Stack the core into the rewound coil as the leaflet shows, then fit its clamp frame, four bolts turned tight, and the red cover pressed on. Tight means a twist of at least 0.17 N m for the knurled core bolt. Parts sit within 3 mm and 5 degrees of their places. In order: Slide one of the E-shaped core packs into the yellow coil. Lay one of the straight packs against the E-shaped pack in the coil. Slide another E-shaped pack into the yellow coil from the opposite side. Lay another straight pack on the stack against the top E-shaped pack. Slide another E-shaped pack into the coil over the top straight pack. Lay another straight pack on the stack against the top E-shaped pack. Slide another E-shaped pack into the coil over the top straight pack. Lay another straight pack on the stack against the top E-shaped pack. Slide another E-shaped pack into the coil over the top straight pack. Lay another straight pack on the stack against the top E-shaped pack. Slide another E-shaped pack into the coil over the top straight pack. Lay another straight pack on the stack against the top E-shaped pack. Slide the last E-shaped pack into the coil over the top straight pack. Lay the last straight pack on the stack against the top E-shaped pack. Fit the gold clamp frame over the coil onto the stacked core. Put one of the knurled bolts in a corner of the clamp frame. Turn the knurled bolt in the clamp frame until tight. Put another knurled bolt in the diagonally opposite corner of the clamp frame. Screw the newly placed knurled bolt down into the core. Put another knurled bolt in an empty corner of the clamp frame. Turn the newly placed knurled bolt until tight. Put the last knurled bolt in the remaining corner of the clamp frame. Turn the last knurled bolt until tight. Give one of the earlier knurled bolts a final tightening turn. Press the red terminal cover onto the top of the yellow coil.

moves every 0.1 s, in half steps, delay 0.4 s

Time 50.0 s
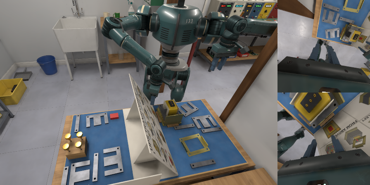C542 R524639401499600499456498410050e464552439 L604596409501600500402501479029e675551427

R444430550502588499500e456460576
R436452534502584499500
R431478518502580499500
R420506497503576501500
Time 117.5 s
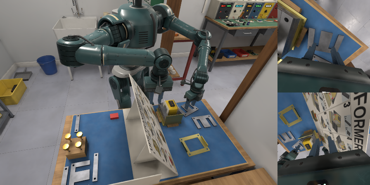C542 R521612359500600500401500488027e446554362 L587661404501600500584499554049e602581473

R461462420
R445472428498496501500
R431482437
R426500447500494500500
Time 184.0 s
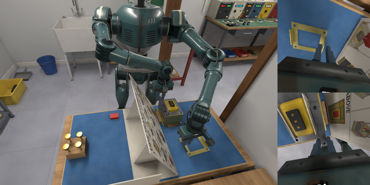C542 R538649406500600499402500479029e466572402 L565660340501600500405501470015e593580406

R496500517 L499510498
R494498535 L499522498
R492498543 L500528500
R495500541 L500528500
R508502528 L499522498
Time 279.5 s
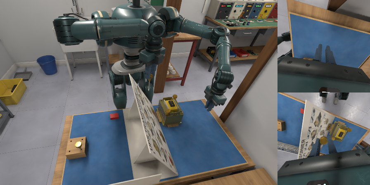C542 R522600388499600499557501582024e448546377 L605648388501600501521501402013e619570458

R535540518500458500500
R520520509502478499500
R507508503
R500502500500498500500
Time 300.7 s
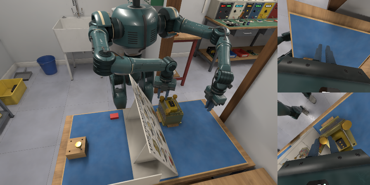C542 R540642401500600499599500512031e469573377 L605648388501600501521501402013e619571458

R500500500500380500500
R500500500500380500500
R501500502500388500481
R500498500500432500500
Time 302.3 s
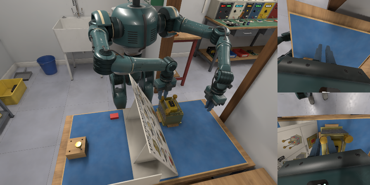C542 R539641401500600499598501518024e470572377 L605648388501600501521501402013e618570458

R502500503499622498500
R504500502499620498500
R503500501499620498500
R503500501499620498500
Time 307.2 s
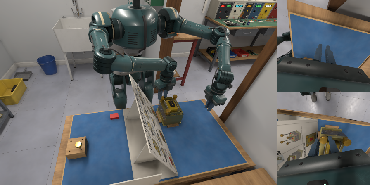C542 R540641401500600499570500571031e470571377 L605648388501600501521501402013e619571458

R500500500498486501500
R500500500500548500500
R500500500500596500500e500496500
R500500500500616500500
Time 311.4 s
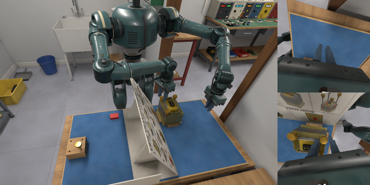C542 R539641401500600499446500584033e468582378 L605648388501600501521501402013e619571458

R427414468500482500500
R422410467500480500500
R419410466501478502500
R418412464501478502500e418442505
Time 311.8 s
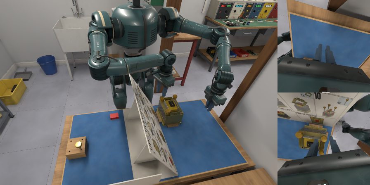C542 R533628398500600499441501581036e459575375 L605648388500600501521501402013e619571458

R420416463500478500500e418436512
R419434459500476500500
R417458451501472502500
R416490442501468502500
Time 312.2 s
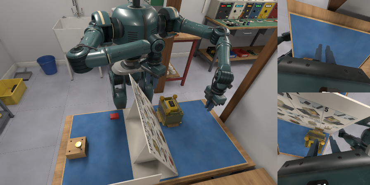C542 R516609391500600499430501571036e441564374 L605648388500600501521501402013e619571458

R417518437498466501500
R419544433498464501500
R422558429498462501500
R423566428500460500500
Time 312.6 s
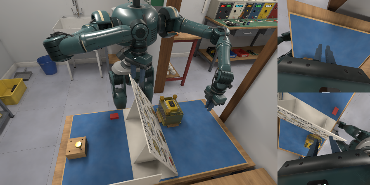C542 R499597381500600500417500556036e423560379 L605648388500600501521501402013e619570458

R423566428500460500500
R423566428498460501500
R422566426498460501500
R423566428498460501500
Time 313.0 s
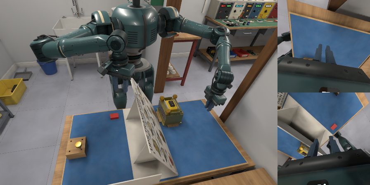C542 R479609364500600500404500528036e408567386 L605648388500600501521501402013e619570458

R420568427498458501500
R422566429498458501500
R425564431497460499500
R438554440497466499500
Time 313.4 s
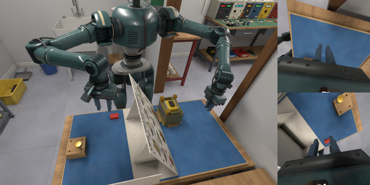C542 R465621351500600500400500503036e400571391 L605648388501600501521501402013e619570458

R450544451500474500500
R468528468500482500500
R485514484498490501500
R496506493
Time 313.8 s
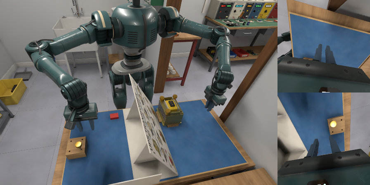C542 R448635336500600499404500474036e399574393 L605648388501600501521501402013e619570458

R499502498
hold
hold
hold
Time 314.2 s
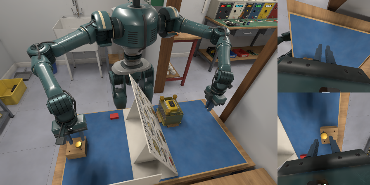C542 R442641330500600499407499463036e400575392 L605648388501600501521501402013e619570458

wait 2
R502510499
R501522497
R502528499
R502528499
R500522500
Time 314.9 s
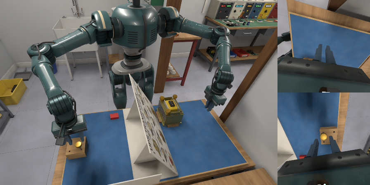C542 R442641330500600499407499463036e400576392 L605648388501600501521501402013e619570458

R500516500
hold
hold
R500500500500500500476
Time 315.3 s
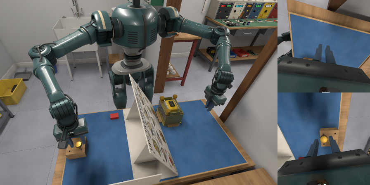C542 R442647330499600499407499463036e401578392 L605648388501600501521501402013e619570458

hold
hold
hold
hold
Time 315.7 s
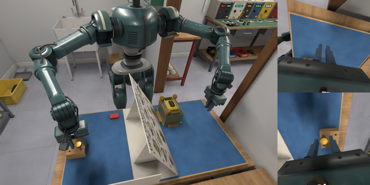C542 R442648330500600499407499463031e401578392 L605648388501600501521501402013e619570458

hold
R500472500
R500444500
R506424501499496498500
R513416506502488499500
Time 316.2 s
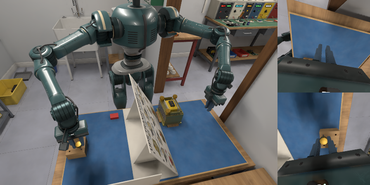C542 R442648329499600499407499463024e401578392 L605648388501600501521501402013e619570458

R527406513502472499500
R545398521500458500500e506468491
R552394526500450500500
R555390527501446502500
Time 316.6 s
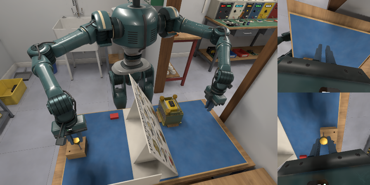C542 R443636330500600499408499461024e400574392 L605648388501600501521501402013e619570458

R557388526501446502500
R557390526500446500500
R558392527500444500500e538456478
R563394528500440500500e542438480
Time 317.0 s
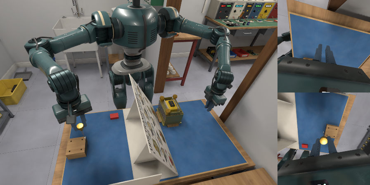C542 R452613334500600499425499434024e402567390 L605648388501600501521501402013e619571458

R574404534500432500500e544424486
R584422539500420500500e548416493
R593448542500412500500e552428496
R600470545500406500500e556442495
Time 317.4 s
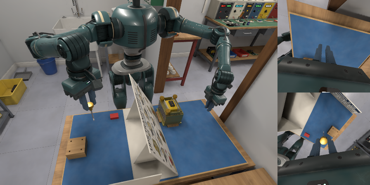C542 R465589340500600499458499409024e411558385 L605648388501600501521501402013e619570458

R600488545502404499500e558464491
R598496546502404499500e567480486
R601500547500404500500e571492485
R601502547499404498500e579494486
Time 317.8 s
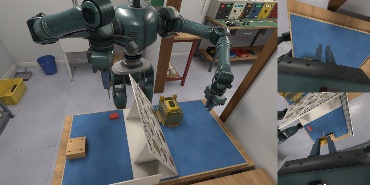C542 R483575348499600499518499402024e422542383 L605648388501600501521501402013e619570458

R601500547499402498500
R598504546500404500500
R601518547500402500500
R601536547500404500500
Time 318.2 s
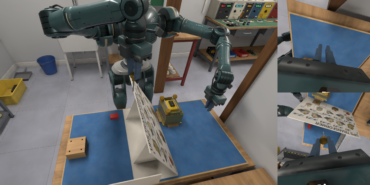C542 R505574359499600499579500439024e438539380 L605648388501600501521501402013e619571458

R596558543500408500500
R587578540499414498500
R576592534499424498500
R570598531500432500500e561542506
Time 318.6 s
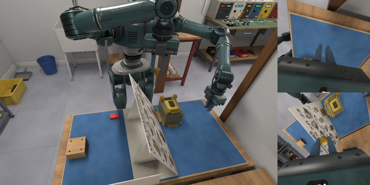C542 R527577369499600499600501506024e457541379 L605648388501600501521501402013e619570458

R570602531500434500500
R567600531500438500500
R558588527500444500500
R546570520499456498500
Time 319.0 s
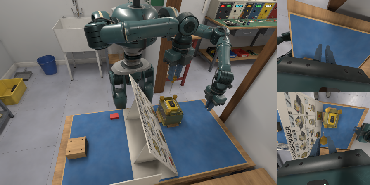C542 R545594377499600499578501563024e472550379 L605648388501600501521501402013e619571458

R529544512501472497500
R514524508500484500500
R507508503500492500500
hold
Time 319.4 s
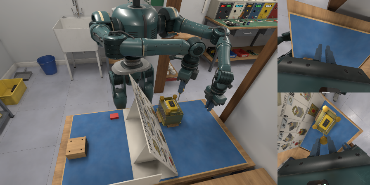C542 R559614384499600499543501590024e484560383 L605648388501600501521501402013e619571458

hold
hold
hold
hold
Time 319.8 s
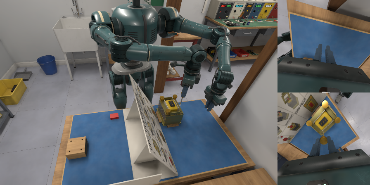C542 R562619385500600499533501594024e486562384 L605648388501600501521501402013e619571458

hold
R508512483
R517524470502500499500
R513528475
R504524488
R501518497
R500516500
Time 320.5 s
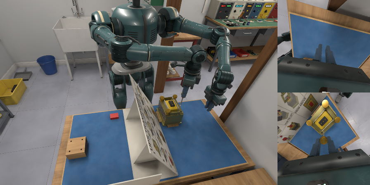C542 R563621383500600500533500594024e488564385 L605648388501600501521501402013e619571458

R500516500
R500516500
R500512500
R500504500
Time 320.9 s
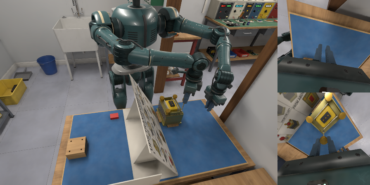C542 R564626380500600500533500594024e489566385 L605648388501600501521501402013e619571458

hold
hold
hold
R500512500
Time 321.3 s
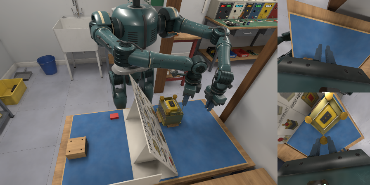C542 R564629380500600500533500594024e489568385 L605648388501600501521501402013e619571458

R500526500
R500534500
R502534499
R500536500
R500532500
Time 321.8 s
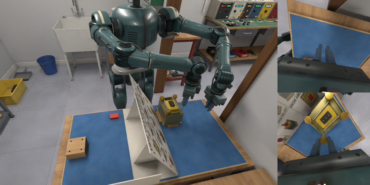C542 R564631380500600500533500594024e489569385 L605648388501600501521501402013e619571458

R500526500
R500520500500502500510
R500512500500502500507
hold
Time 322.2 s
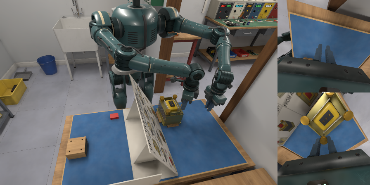C542 R564639380500600500533500594024e490573386 L605648388501600501521501402013e619571458

hold
R500500500500498500500
R500500500498492501500
R500500500498488501481
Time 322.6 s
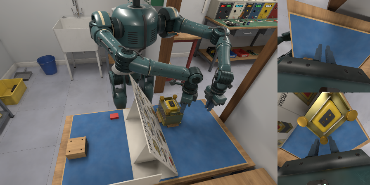C542 R564642380500600500534500594031e490574386 L605648388501600501521501402013e619571458

R500500500498494501500
R499500498500508500500
R499500498500552500500
R500500500498596501500
R500500500498616501500
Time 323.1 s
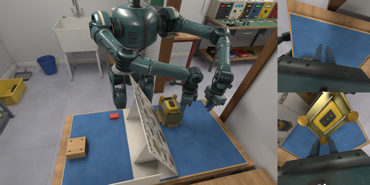C542 R564642380500600499528501596024e490574386 L605648388501600501521501402013e619571458

R500500500500618500500
R500500500500620500500
R500500500498622501500
R500500500500618500500
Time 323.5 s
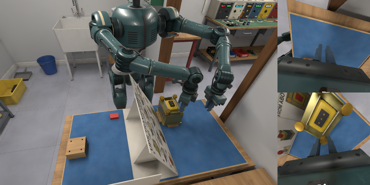C542 R564642380500600499569501572024e490574386 L605648388501600501521501402013e619571458

R500500500500618500500
R500500500500620500500
R500500500500620500500
R500500500500620500500
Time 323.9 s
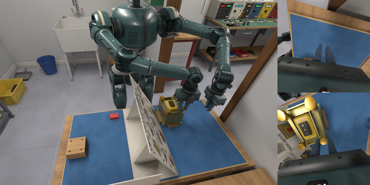C542 R564642380500600499600500491024e490574386 L605648388501600501521501402013e619571458

R500500500500620500500
R500500500500620500500
R500500500500622500500
R500500500500620500500
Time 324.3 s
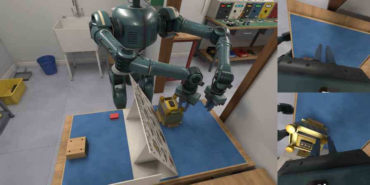C542 R564642380500600499556499417024e490575386 L605648388501600501521501402013e619571458

R500500500500618500500
R500500500500620500500
R500500500500622500500
R499500498500620500500
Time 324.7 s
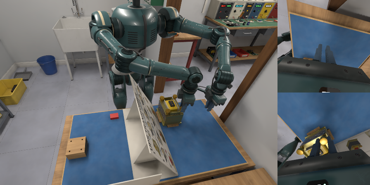C542 R564642380500600499461499408024e490575386 L605648388501600501521501402013e619571458

R499500498500620500500
R499500498500622500500
R499500498500620500500
R499500498500622500500
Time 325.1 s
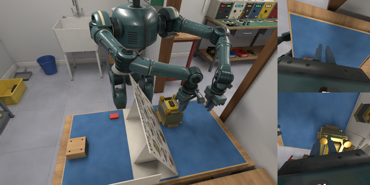C542 R564642380500600499408499461024e490575386 L605648388501600501521501402013e619571458

R499500498500620500500
R499500498500620500500
R499500498500612500500
R499500498500572500500
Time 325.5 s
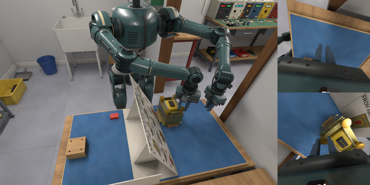C542 R564642380500600499412500547024e490575386 L605648388501600501521501402013e619571458

R499500498500528500500
hold
hold
R500498500500498500510
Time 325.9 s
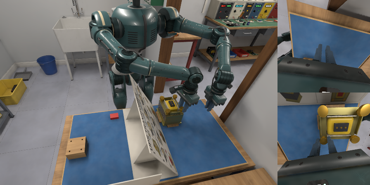C542 R564642380500600499475501597024e490576386 L605648388501600501521501402013e619571458

R500498500500488500507
R500498500500446500500
R501500502500404500500
R501500502500384500500
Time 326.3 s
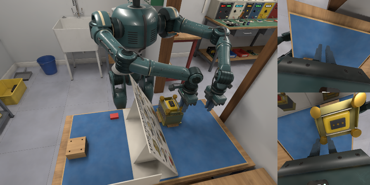C542 R564642380500600499481501598024e490576386 L605648388501600501521501402013e619571458

R501500502500380500500
R500500500500380500500
R500500500500382500500
R500500500500380500500
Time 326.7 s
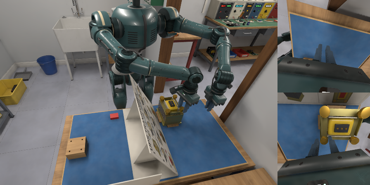C542 R564642380499600499437500578031e490575386 L605648388501600501521501402013e619571458

R500500500500378500500
R500500500502380499500
R500500500502382499500
R500500500500382500500
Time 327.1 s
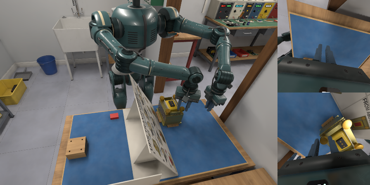C542 R564641380499600499400499500031e490575386 L605648388501600501521501402013e619571458

R500500500500380500500
R500500500500378500500
R500500500500380500500
R500500500500380500500
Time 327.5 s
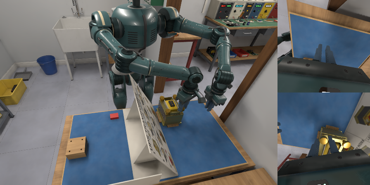C542 R564642380500600499445499416031e490575386 L605648388501600501521501402013e619571458

R500500500500380500500
R500500500500380500500
R500500500500382500500
R500500500500380500500
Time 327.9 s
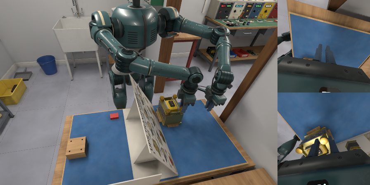C542 R564641380500600499521499402031e490575386 L605648388501600501521501402013e619571458

R500500500500380500500
R500500500500382500500
R500500500500380500500
R500500500500380500500
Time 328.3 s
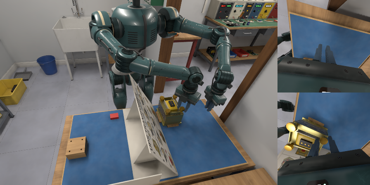C542 R564641381500600499594500465031e490575386 L605648388501600501521501402013e619571458

R500500500500382500500
R500500500500380500500
R500500500500388500481
R500500500500432500500
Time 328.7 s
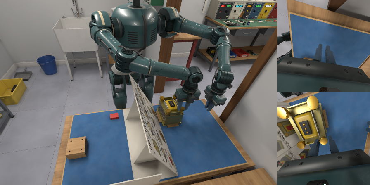C542 R564641381500600499591501541031e490574386 L605648388501600501521501402013e619571458

R500500500500486500500
R500500500500548500500
R500500500500596500500
R500500500500616500500
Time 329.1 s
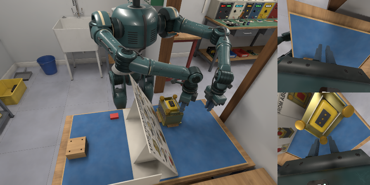C542 R564641380500600499533501595025e490574386 L605648388501600501521501402013e619571458

R500500500500618500500
R500500500500618500500
R500500500500620500500
R500500500500620500500
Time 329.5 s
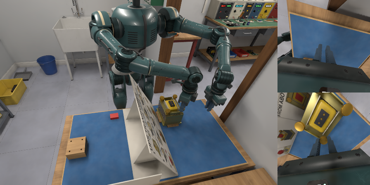C542 R564641380500600499569501572024e490574386 L605648388501600501521501402013e619571458

R500500500500620500500
R500500500500620500500
R500500500500620500500
R500500500500620500500
